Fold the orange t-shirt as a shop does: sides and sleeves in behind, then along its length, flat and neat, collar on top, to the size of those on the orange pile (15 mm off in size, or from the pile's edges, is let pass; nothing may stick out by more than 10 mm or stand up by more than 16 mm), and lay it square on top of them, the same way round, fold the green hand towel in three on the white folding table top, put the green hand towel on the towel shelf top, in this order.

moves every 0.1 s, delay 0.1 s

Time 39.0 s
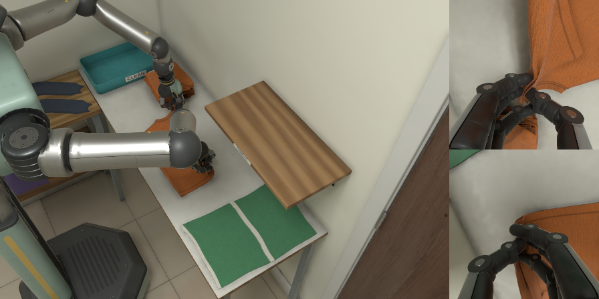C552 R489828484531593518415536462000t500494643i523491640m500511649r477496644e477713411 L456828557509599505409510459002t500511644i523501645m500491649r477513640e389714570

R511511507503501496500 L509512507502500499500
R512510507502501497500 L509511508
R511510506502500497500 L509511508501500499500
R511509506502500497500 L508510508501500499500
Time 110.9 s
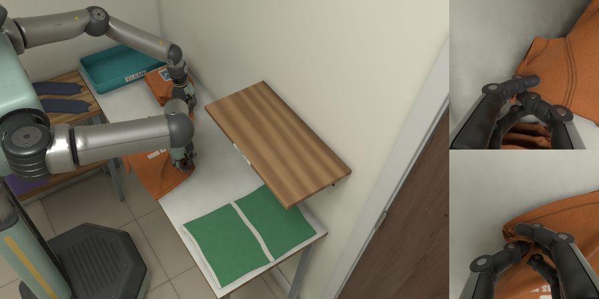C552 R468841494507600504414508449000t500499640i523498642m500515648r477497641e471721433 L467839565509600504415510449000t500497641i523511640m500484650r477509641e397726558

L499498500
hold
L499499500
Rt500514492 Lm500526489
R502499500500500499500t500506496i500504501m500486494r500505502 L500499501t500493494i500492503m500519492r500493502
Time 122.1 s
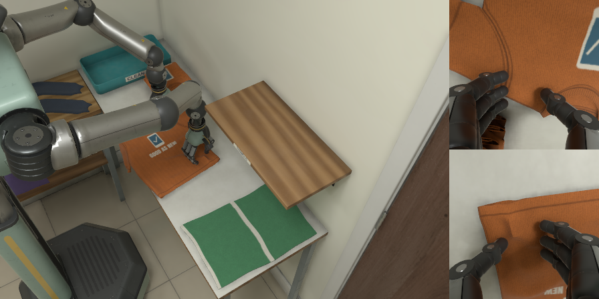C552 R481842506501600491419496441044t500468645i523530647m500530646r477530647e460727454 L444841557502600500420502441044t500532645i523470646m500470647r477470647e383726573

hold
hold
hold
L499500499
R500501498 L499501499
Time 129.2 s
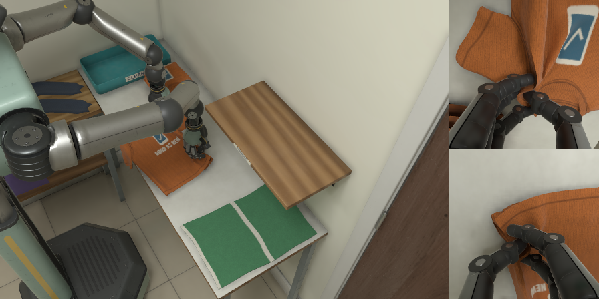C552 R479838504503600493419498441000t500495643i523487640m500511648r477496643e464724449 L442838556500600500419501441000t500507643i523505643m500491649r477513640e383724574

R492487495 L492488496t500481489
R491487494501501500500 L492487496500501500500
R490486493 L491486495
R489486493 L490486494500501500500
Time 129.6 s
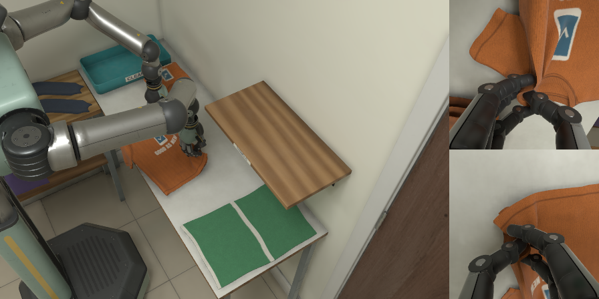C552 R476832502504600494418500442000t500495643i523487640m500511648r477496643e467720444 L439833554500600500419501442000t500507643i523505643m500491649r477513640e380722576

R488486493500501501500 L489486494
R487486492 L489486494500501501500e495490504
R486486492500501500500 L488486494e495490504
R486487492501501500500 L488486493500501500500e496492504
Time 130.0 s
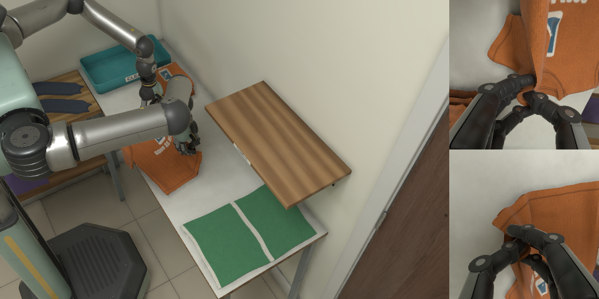C552 R471826500503600495418499443000t500495643i523487640m500511648r477496643e469716440 L435827552500600500418500443000t500507642i523505643m500491649r477513640e377718579

R486488491 L488487492500501500500
R485488491500501501500 L487487493500501500500
R485488491 L488488493500502501500m500522490
R486489492500501501500 L488489493499503502500
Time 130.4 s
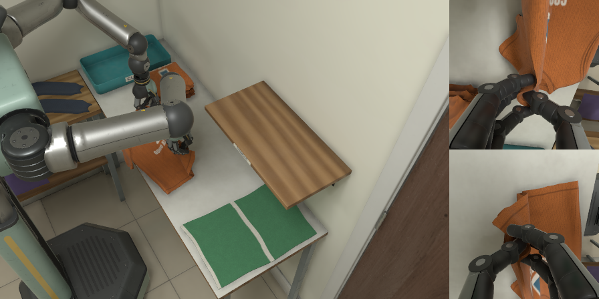C552 R465822497503600495417500444000t500495643i523487640m500511648r477496643e471713436 L430822550500600500417501444000t500507642i523505643m500491649r477513640e374714581

R487490491499502502500 L488490492499503502500
R486490491 L487490492499502501500
R486491491500501501500 L487490492499502501500
R486491491500501501500 L488490493499503501500
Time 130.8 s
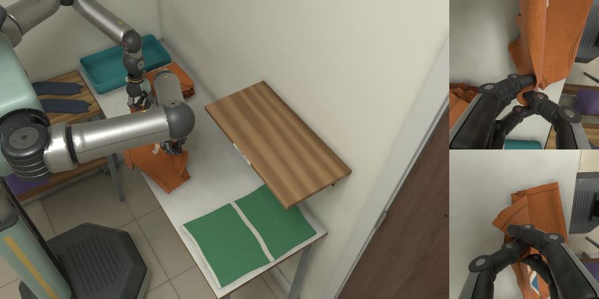C552 R459817493500600495416498446000t500495643i523487640m500511648r477496643e472712433 L424817547498600499415498447000t500507642i523505643m500491649r477513640e371712583

R486492491499501502500e501494499 L488491492499503501500
R486492492499501502500e500489501 L488492493499502502500
R487493492e500486501 L489493493499502502500
R487494492500501501500e500491499 L489494493500502501500
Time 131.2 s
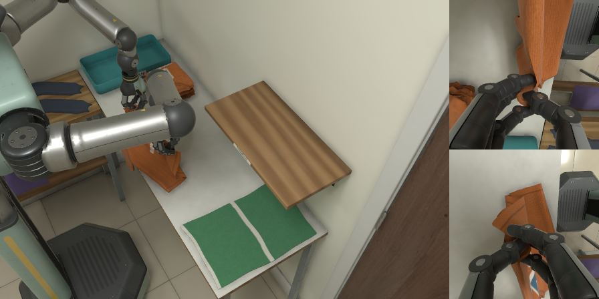C552 R453814490498600494415496447000t500495643i523487640m500511648r477496643e473708431 L419814544496600498413496451000t500507642i523505643m500491649r477513640e369710584

R487494492500501501500e501496497 L489494493500502501500
R489494492499501501500e501498498 L490494494499502501500
R491495493 L492495494499502501500
R491496494500501501500 L492496495
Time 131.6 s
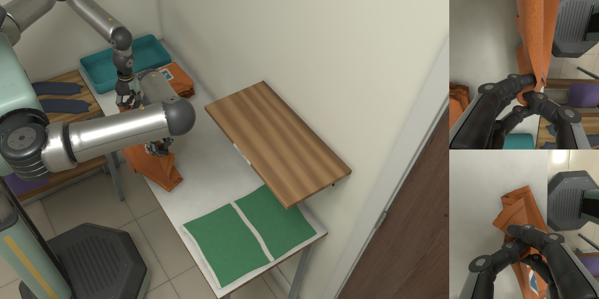C552 R448811487497600493415494448000t500495642i523487640m500511648r477496643e473705431 L415811541495600497412494453000t500507642i523505643m500491649r477513640e367709585

R491497494 L492497495500501501500
R493497495500500501500 L494497496
R496498497 L496498497500501500500
hold
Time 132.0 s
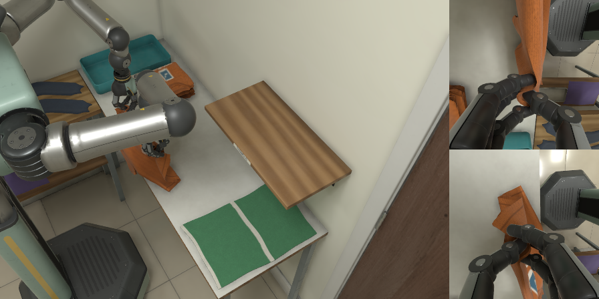C552 R445810485496600494415493448000t500495642i523487640m500511648r477496643e473705429 L412810540494600497411493454000t500507642i523505643m500491649r477513640e366709585

hold
hold
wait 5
R498493498500501501500 L498493498499501501500
R496486498499501502500e500486499 L497486498499502501500
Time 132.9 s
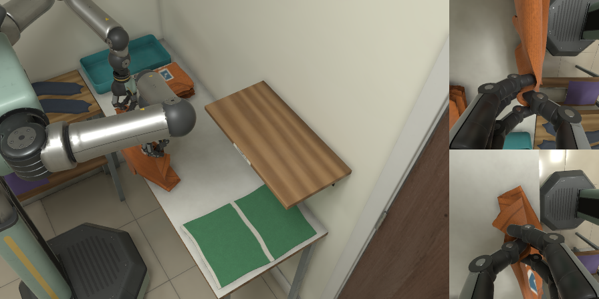C552 R445810485496600493415493448000t500495642i523487640m500511648r477496643e473705429 L412810540494600497411493455000t500507642i523505643m500491649r477513640e366709586

R495483497499500502500e498478501 L496482497499503501500e501484499
R494482496499500502500e498481499 L494482496498503502500e503477498
R494483495500500502500 L493482496498503502500e501482497
R493484495500500503500m500479491 L493483496498504502500e497489500
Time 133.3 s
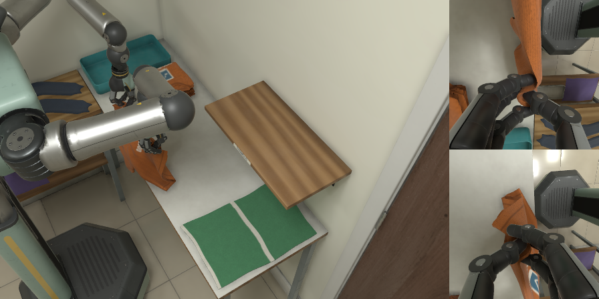C552 R443803485493599492415490449000t500495642i523487640m500511648r477496643e473698429 L410804539492600495410490458000t500507642i523505643m500491649r477513640e365702586

R492484495499500503500 L492483495498504502500e497490500
R491485495499500503500 L491485494498504502500e500486498
R489487494499500503500 L490487494498504503500e501483497
R489488493499500503500 L489488493498504503500e500488498
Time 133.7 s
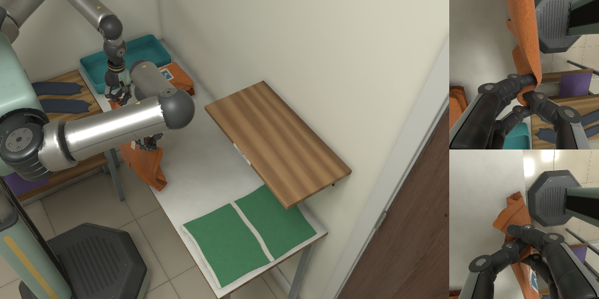C552 R440797483489599492415486449000t500496642i523487640m500511648r477496643e473694427 L407797537488599493408487464000t500507642i523505643m500491649r477513640e364696586

R487490491499500503500 L487490492498505502500i500505497e497494500
R484492490499500503500 L484492490498506502500e496495501
R480494488498500503500 L480494488497506503500
R479494487498501503500e502507497 L478494487497506503500
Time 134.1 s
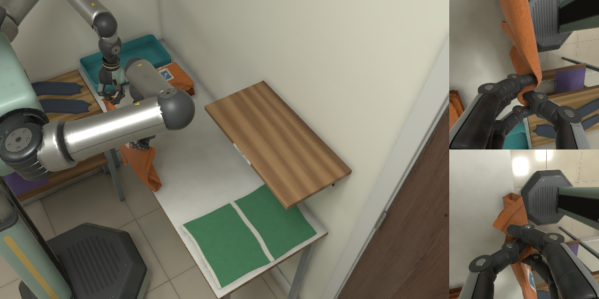C552 R434793480484598490416481449000t500496642i523487640m500511649r477496643e473693424 L401793534484598491406482471000t500507642i523505643m500491649r477513640e363692585

R482495489498500503500 L481495489497507502500
R487499492498500503500 L487498492497506502500
R494507496 L494506497499503501500
R500515500501500500500 L500515500500500500500
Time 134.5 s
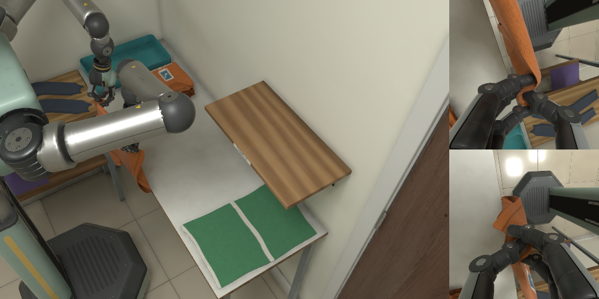C552 R426791475480597488417477450000t500496642i523487640m500511649r477496643e474695424 L393791530480597488404478481000t500507642i523505643m500491649r477513640e361692586

R504521502501500499500 L504522502501499499500
R506526503501500498500 L505526503502498498500
R507524503502500497500 L506524505502497498500
R508520504502500497500 L507520506502496498500
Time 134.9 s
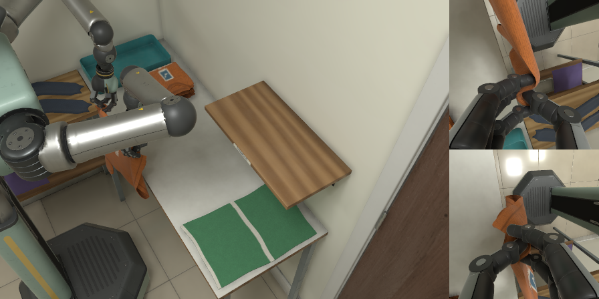C552 R427800476481597488416478450000t500496642i523487640m500511649r477496643e474701426 L395800531481598489404479479000t500507642i523505643m500490649r477513640e363698586

R510517506502500497500 L510517506503495497500
R512515507502500497500 L512515508503495497500
R516513508502500497500 L515514509503494497500
R518513509502500497500 L516513510503494497500
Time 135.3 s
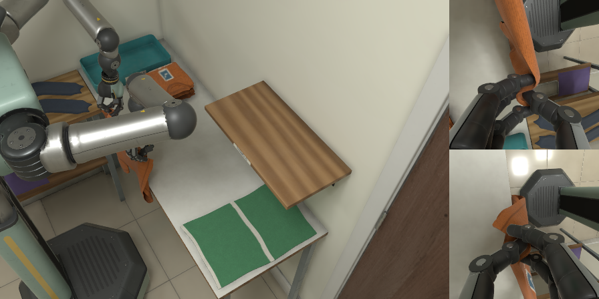C552 R432808479485598491416482449000t500496642i523487640m500511649r477496643e474705427 L400809534485599491405483472000t500506642i523505643m500490649r477513640e365703586

R518513510503500497500 L517513511503494497500
R516512510503501497500 L516512510503495497500
R516513509502501496500 L515512509503495497500
R515513508502500496500 L515513509502495497500
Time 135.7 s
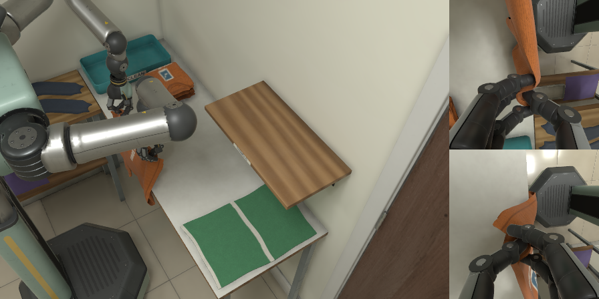C552 R440814484489599494415488449000t500496642i523487640m500511649r477496643e474708428 L407815538490599494408488463000t500506642i523505643m500490649r477513640e367706585

R514512508502500497500 L514513509502496497500
R514512508502500497500e498503507 L514513509502496497500
R514513508502500497500 L513512508502496497500
R514512508502500497500 L513512508502496497500
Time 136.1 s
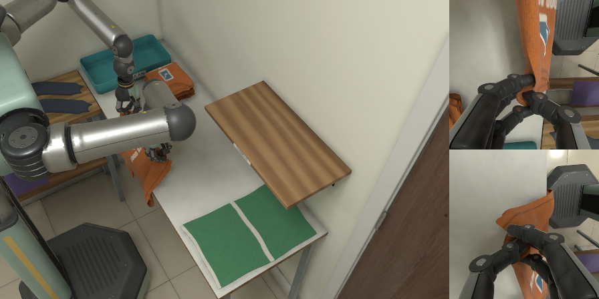C552 R447820488494600496414493449000t500496642i523487640m500511649r477496643e473710431 L414821543494600496410493456000t500506642i523505643m500490649r477513640e369710584

R513512507502500498500 L513512508502496497500
R513512507502500498500 L513511508502497498500
R513511507502500497500 L513511508502497498500
R513510507502500497500 L513510507502497497500
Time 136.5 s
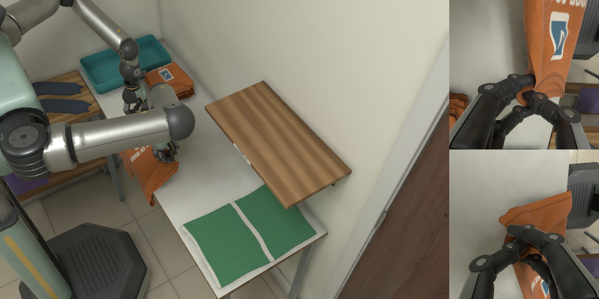C552 R452826491497600498414496448000t500496642i523487640m500511649r477496643e472713433 L420826546497600498413497452000t500506642i523505642m500490649r477513640e372713583

R512510507 L511510507
R512510507501500499500 L511509508e505513496
R511509506501500498500 L510509507e504515496
R511508506 L510509506
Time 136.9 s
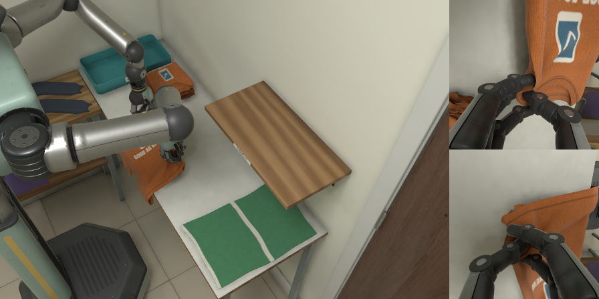C552 R458831495500600500414500448000t500497642i523487640m500511649r477496643e471716435 L426831549500600500414500449000t500506642i523505642m500490649r477513640e374718581

R510508506 L510508506
R509508505501500499500 L510507506
R509507504 L509507505
R509506504501501499500 L508506504
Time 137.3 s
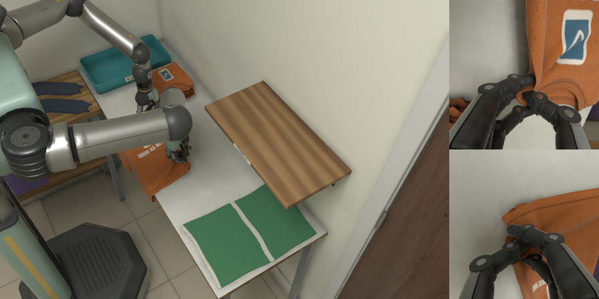C552 R463835498501600501415502448000t500497642i523487640m500511649r477496643e470719437 L431835553500600500414500449000t500506642i523505642m500490649r477513640e376721579

R505503502 L504503502
R501500500
L499499500
hold
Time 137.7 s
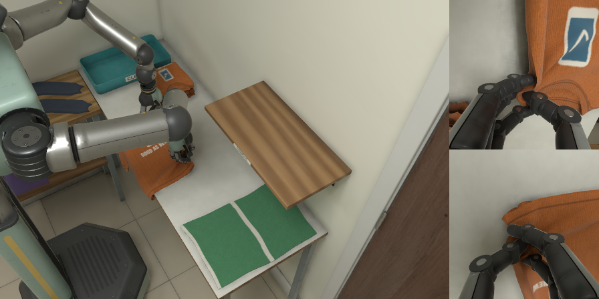C552 R466837499502600501414503449000t500497642i523487640m500511649r477496643e470720438 L433837554500600500414500449000t500506642i523505642m500490649r477513640e377722578

hold
hold
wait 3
R502501500501500499500 L502501501
R505503502501500498500 L505503503
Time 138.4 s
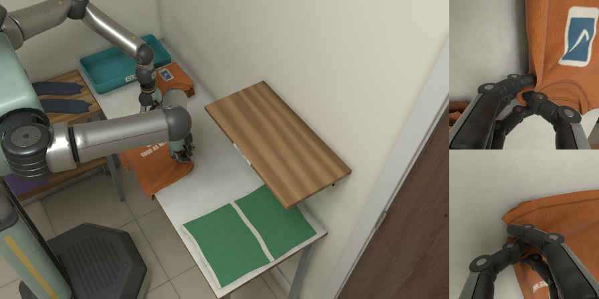C552 R466837499502600501414503449000t500497642i523487640m500511649r477496643e470720438 L433837554500600500414500449000t500506642i523505642m500490649r477513640e377722578

R508505503501500498500 L508504504
R509505504501500498500 L509504504
R510504504502500496500 L509504504
R509503504504500494500 L509504505
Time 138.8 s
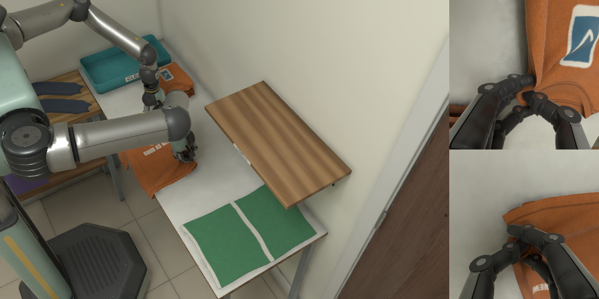C552 R469839501505600503414506449000t500497642i523487640m500511649r477496643e469722439 L437839556500600500414500449000t500506642i523505642m500490649r477513640e380724576

R508503504504500494500 L509503504
R507502503504500494500 L507502503
R504501501
L500500500
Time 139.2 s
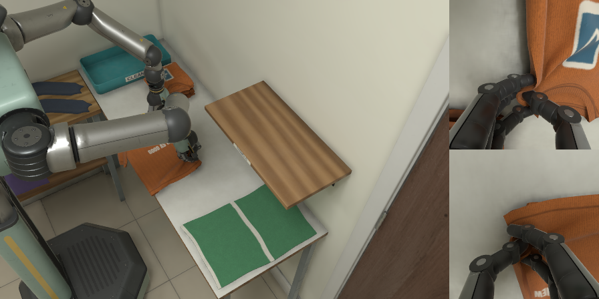C552 R473841503514599508415516449000t500497642i523487640m500511649r477496643e469722439 L441841558500600500414500449000t500506642i523505642m500490649r477513640e382726574

hold
hold
hold
hold
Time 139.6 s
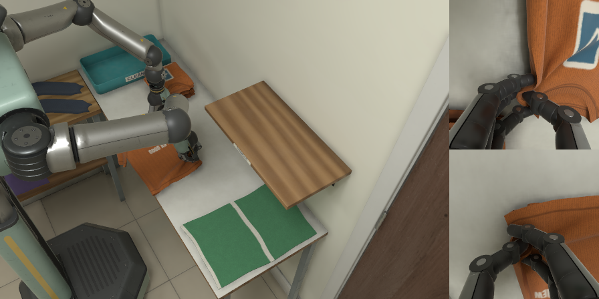C552 R474841503515599509416517449000t500497642i523487640m500511649r477496643e469723439 L441841558500600500414500449000t500506642i523505642m500490649r477513640e382726574

R501499500501500499500t500516490i500501501m500479491r500496498 L501498501t500483490i500504498m500521490r500499500
R503498501501500498500t500504496i500513504m500490494r500506501 L503498502t500494496i500493502m500510494r500487504
R503498501501500498500t500484502i500527506m500508497r500520503 L503498501t500514501i500476504m500490497r500474506
R503498501t500471503i500539506m500517498r500532503 L503498501t500526503i500471504m500482498r500464506
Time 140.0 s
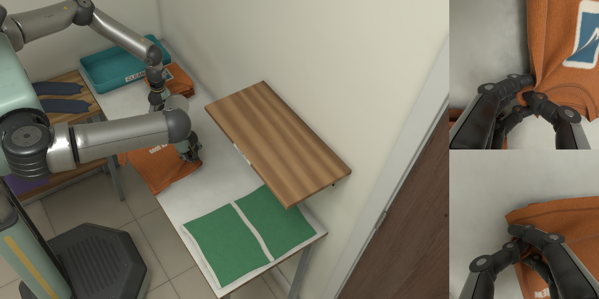C552 R474841504516598509416518449000t500497642i523490641m500512649r477498643e469723438 L442841559500600500414500449000t500506642i523504643m500490649r477510641e383726573

R502498501501500498500t500469503i500529503m500518499r500528502 L503497501t500529503i500470502m500483498r500469503
R502497501t500480502i500519501m500515500r500519501 L503497501t500519502m500483499r500475501
R501498501501500498500i500510500r500508500 L502497501i500490500m500487499r500477499
R502498501502500498500t500497500i500506500 L501497501t500503500m500493500r500489500
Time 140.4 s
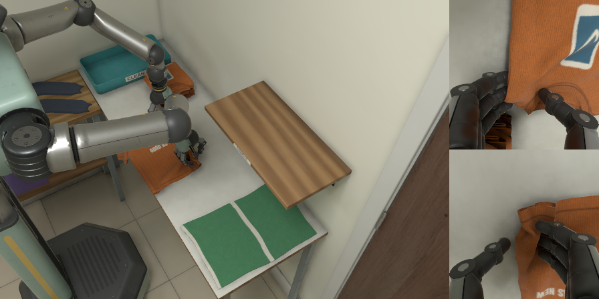C552 R476841505518598510416521449037t500472644i523524647m500527646r477527646e469722439 L443841559500600500414500449037t500529645i523474647m500474647r477477646e384725573

R501498500t500499500 L501498500m500496500r500499500
R502498500501500498500 L502498500m500499500
R501498501501500498500 L502498500t500499500i500501500m500499500r500499500
R500498501501500498500 L501497501t500495499i500503499m500502500r500500501
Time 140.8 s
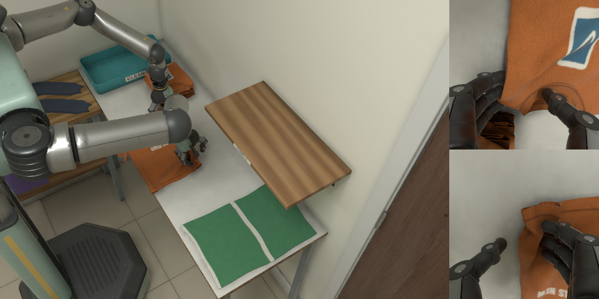C552 R477840505521597512417524450048t500466645i523532647m500532646r477532646e469722438 L444840560500600500414500449051t500534645i523468647m500465646r477465646e384725572

R501497500 L501497501t500499500i500500499m500501500r500501500
R501497500501500499500 Li500501500m500500501r500501500
R500498500501500499500 Lt500502501i500498501m500502501r500503500
Lt500502500m500503500r500503500
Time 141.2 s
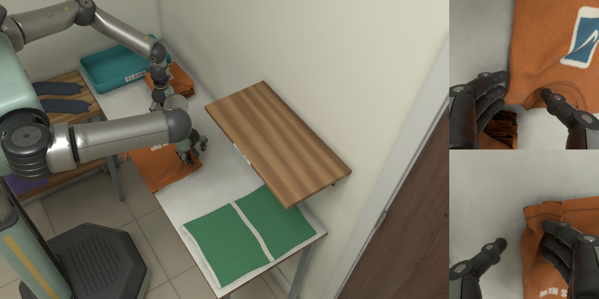C552 R478839506523596513417526450048t500466645i523532647m500532646r477532646e470722438 L445839561500600500414500449049t500532645i523469646m500465646r477465647e384725572

Li500499500
hold
R500498499 L500497499
R499490499e501492501 L499490499e502492500
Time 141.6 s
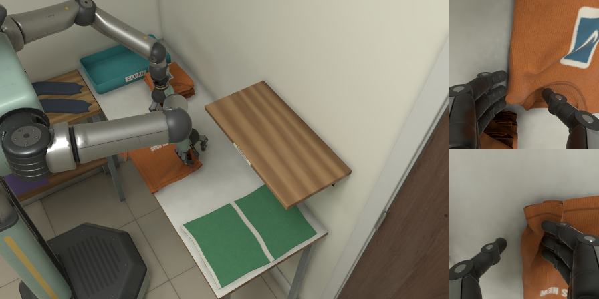C552 R478839506523596514418527450048t500466645i523532647m500532646r477532646e470722438 L445839561500600500414500449048t500534645i523468647m500468647r477468647e384725572

R499481498 L499481498
R497474497 L497474498
R496470497499500501500 L495470497
R493469496498500503500 L493469495
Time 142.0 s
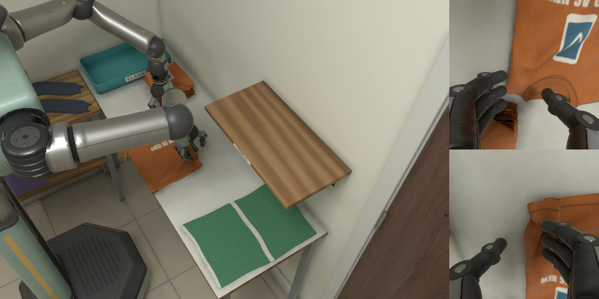C552 R477832506523596514418527450048t500466645i523532647m500532646r477532646e471716437 L445832560500600500414500449048t500534645i523468647m500468646r477468647e383720574

R491471495498500504500 L491471494
R491474493498500503500 L490474493
R491479493498500502500 L491479494e494486504
R493489496499500502500 L494488495
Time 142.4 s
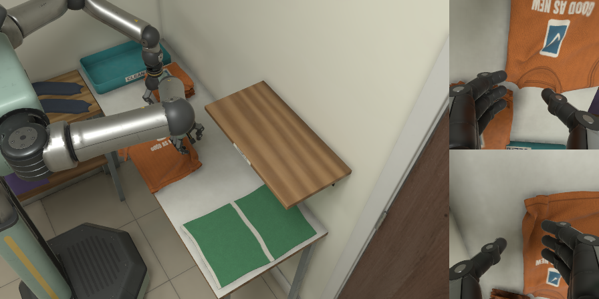C552 R474820504519597512417522450048t500466645i523532647m500532646r477532646e472709434 L442820558501600501414501449048t500534645i523468647m500468646r477468647e379713578

hold
R500500499 L499500499
hold
hold
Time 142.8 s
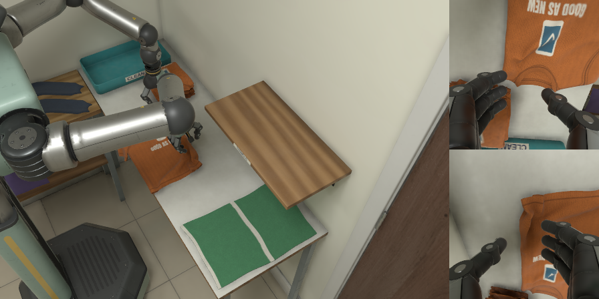C552 R473817503517598511416520449048t500466645i523532647m500532646r477532646e472707433 L440817557500600501414500449048t500534645i523468647m500468646r477468647e378711579

hold
R493499491499501501500 L493499498
R487501484498502503500t500504500i500498500m500498500r500498500 L487501497500501500500t500495500i500502500m500502500r500502500
R483503479498503504500t500501500i500499500m500499500r500499500e502501491 L482503495500502500500t500499500i500501500m500501500r500501500
